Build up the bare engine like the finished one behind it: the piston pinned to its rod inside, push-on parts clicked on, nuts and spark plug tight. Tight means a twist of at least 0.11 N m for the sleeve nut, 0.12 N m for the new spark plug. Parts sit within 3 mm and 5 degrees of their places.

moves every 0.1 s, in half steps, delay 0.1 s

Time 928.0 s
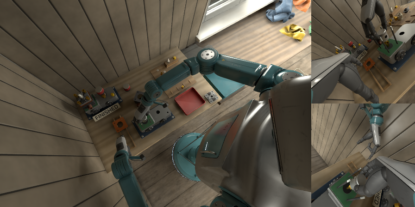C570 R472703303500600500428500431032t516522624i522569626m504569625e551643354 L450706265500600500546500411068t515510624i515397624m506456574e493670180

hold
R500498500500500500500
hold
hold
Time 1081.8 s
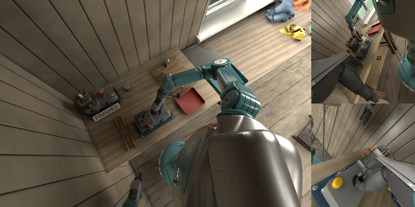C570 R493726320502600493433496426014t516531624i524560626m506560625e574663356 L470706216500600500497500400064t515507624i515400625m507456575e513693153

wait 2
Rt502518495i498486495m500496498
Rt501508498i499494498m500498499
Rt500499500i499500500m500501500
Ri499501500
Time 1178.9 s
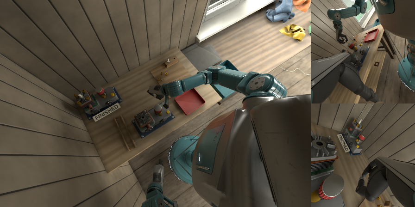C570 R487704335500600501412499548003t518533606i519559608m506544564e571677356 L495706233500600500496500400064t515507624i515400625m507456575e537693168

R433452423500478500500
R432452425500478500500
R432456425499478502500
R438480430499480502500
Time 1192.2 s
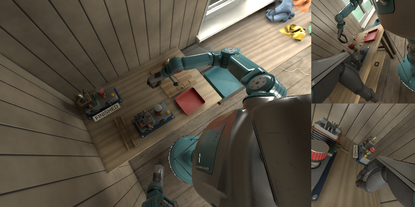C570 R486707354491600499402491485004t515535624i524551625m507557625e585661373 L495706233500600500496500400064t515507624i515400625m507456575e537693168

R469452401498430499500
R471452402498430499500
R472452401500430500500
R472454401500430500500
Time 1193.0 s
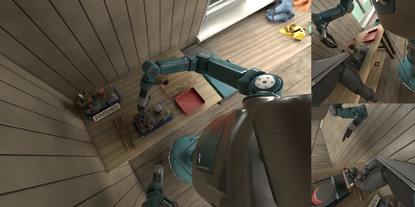C570 R475687312496600492461491408004t515535624i524551625m507557625e549656360 L495706233500600500496500400064t515507624i515400625m507456575e537693168

R477500417500442500500
R483528441500458500500
R491540470499478502500
R496536492t499513496i499496499m499490495
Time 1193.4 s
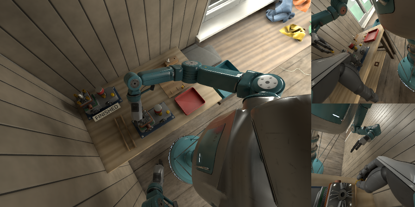C570 R470686295500600491502491400004t515535624i524551625m507557625e532652345 L495706232500600500496500400064t515507624i515400625m507456575e537693168

R500524500
R499512502
hold
hold
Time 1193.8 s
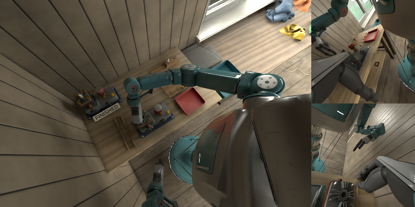C570 R470691294500600490505490401004t515535624i524550625m506557625e532654342 L495706233500600500496500400064t515507624i515400625m507456575e537693168

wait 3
R502500501
R503502500
R503504500
R503506500501500498500
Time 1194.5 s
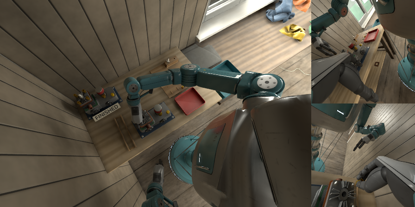C570 R470692294500600490505490401004t515535624i524550625m506557625e532654343 L495706233500600500496500400064t515507624i515400625m507456575e537693168

R503508500
R504508498
R506508499
R504510501
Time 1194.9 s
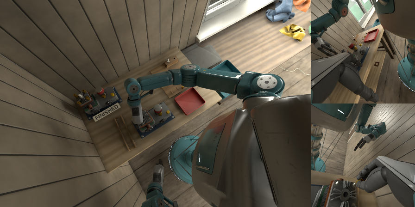C570 R470693294501600491505491401004t515535624i524550625m506557625e532655343 L495706233500600500496500400064t515507624i515400625m507456575e537693168

R503512500
R500510500
R498510499
R498510499
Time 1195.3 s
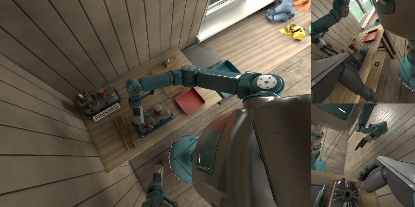C570 R471695294501600491505491401004t515535624i524550625m506557625e533656343 L495706233500600500496500400064t515507624i515400625m507456575e537693168

R500510500
R500508500
R500508500
R500506500
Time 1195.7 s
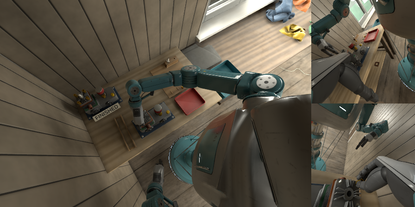C570 R471697294501600491505491401004t515535624i524550625m506557625e533657342 L495706233500600500496500400064t515507624i515400625m507456575e537693168

R500506500
hold
R500506500
R500500500i499498498
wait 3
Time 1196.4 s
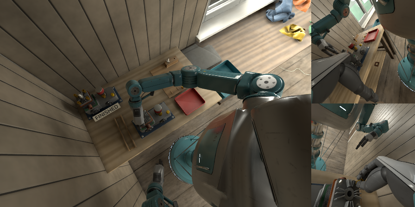C570 R471698294501600491505491401004t515535624i523551624m506557625e533657342 L495706233500600500496500400064t515507624i515400625m507456575e537693168

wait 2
Rt499507498i500499500m500495498
Rt499500500i500499500m500499500
Rt500499500i500501500m500501500
Rt500498500i500502500m500502500
Rt500498500i500503500m500502500
Rt500498500i500503500m500503500
Rt500497500i500503500m500503500
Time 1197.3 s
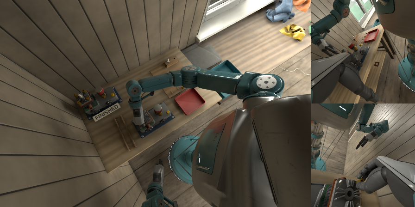C570 R471698294501600491505491401009t515532624i524553624m506559625e533657342 L495706233500600500496500400064t515507624i515400625m507456575e537693168

Rt500499500i500507501m500503500
Ri500507501
Ri500506501
R497500507504500501500t501500500
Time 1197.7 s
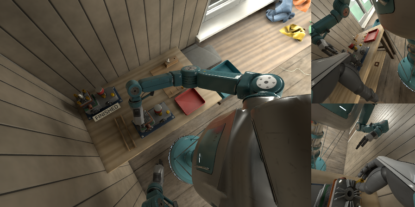C570 R471698294501600491505491401016t514530624i524561625m506563625e533657342 L495706233500600500496500400064t515507624i515400625m507456575e537693168

R492502519512500502500i500502500
R481502518512500502500
R465502502507500501500
R462502490
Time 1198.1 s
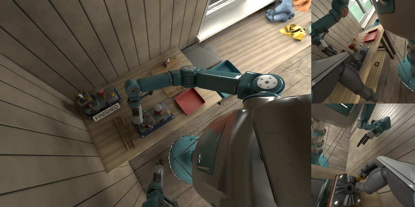C570 R469698296500600497505497400020t515530624i525567626m506565626e532655342 L495706232500600500496500400064t515507624i515400625m507456575e537693168

R476500478i499494498
R504500475i499496499
R532500479i500499500
R547500492
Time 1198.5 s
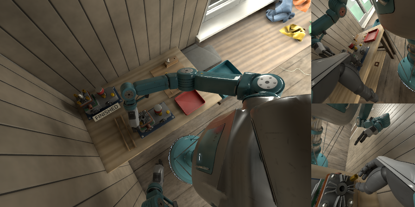C570 R466698292500600498505498400018t515530624i524562625m506563626e528653336 L495706233500600500496500400064t515507624i515400625m507456575e537693168

R552500506i500501500
R544500515t504503500
R522500523t503505500
R493500525t501502500
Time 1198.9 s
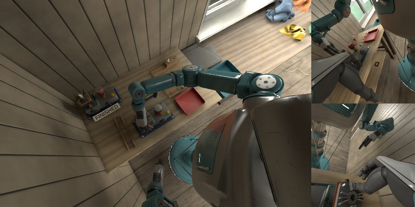C570 R475698294500600498505498400019t515530624i524563625m506563626e535658344 L495706233500600500496500400064t515507624i515400625m507456575e537693168

R465500521
R451500510t500499500
R446500497
R457500486i500499500m500494498
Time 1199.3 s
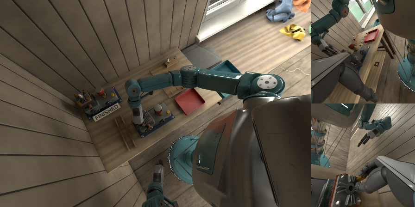C570 R469698296500600497505497400021t515531624i525567626m506566626e532656342 L495706232500600500496500400064t515507624i515400625m507456575e537693168

R476500478i499495499m500498499
R504502475i500497500
R532500479i500499500
R547500492m500501500
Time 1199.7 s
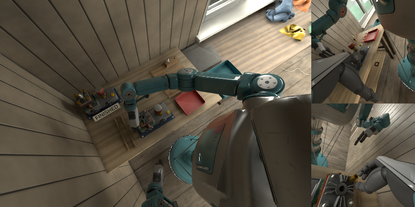C570 R466698292500600498505498400017t515530624i524563625m506563625e528653336 L495706232500600500496500400064t515507624i515400625m507456575e537693168

R552500506e537520547
R544500515t504503500
R522500523t503505499
R493500525t501502500
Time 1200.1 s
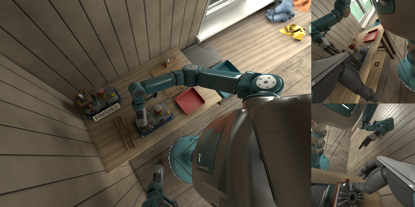C570 R474698293499600498505498400019t515529625i524563625m506564625e535658345 L495706233500600500496500400064t515507624i515400625m507456575e537693168

R465500521
R451500510
R446500497m499495499
R457502486m500493499
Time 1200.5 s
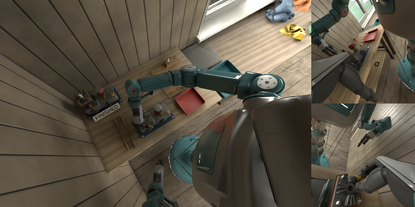C570 R470698297500600497505497400020t515531625i524564626m507569626e532655342 L495706232500600500496500400064t515507624i515400625m507456575e537693168

R476500478m500498500
R504500475i499497499
R530498478i500499500m500501500
R548500488
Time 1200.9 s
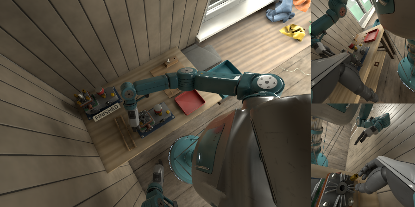C570 R466698293500600498505498400023t512525625i524563625m506563625e528653337 L495706233500600500496500400064t515507624i515400625m507456575e537693168

R557500499t506508498
R548500510t510513498
R529500518t514518498
R494500526t503504500
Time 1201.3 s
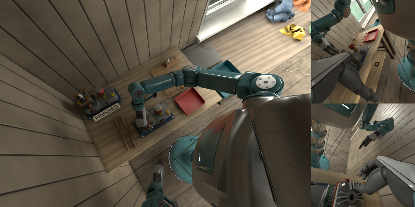C570 R475698294499600498505498400018t515530624i524563625m506563625e535658344 L495706232500600500496500400064t515507624i515400625m507456575e537693168

R467500522t499499501i500501500
R453500508
R446500497
R457500486m499493498
